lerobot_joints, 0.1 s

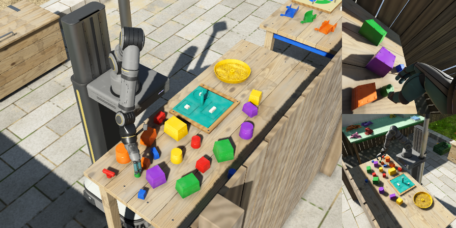R joints 22 32 -24 132 145 23 -144, 355 -262 56, 0 0 -100, 80 -60 0, 32, tips 13 17 104, 18 62 105, 3 62 105. Torso joints 576. Base. Camera 1118 -963 1335, -46 56 -69, 78 62 -2
{"j1.pos": 22.4, "j2.pos": 32.2, "j3.pos": -23.5, "j4.pos": 131.6, "j5.pos": 144.9, "j6.pos": 23.5, "j7.pos": -144.3, "grip.pos": 40, "thumb_x.pos": 13.0, "thumb_y.pos": 17.0, "thumb_z.pos": 104.2, "index_x.pos": 17.7, "index_y.pos": 61.7, "index_z.pos": 105.1, "middle_x.pos": 3.5, "middle_y.pos": 61.7, "middle_z.pos": 104.9, "t1.pos": 575.8, "forward.pos": 0.0, "left.pos": 0.0, "turn_left.pos": 0.0}

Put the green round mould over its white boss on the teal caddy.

{"j1.pos": 22.6, "j2.pos": 32.1, "j3.pos": -23.4, "j4.pos": 131.5, "j5.pos": 144.4, "j6.pos": 23.1, "j7.pos": -143.9, "grip.pos": 40, "thumb_x.pos": 13.0, "thumb_y.pos": 17.3, "thumb_z.pos": 103.9, "index_x.pos": 17.7, "index_y.pos": 61.9, "index_z.pos": 105.2, "middle_x.pos": 3.5, "middle_y.pos": 61.9, "middle_z.pos": 105.0, "t1.pos": 575.8, "forward.pos": -0.1, "left.pos": 0.1, "turn_left.pos": 0.0}
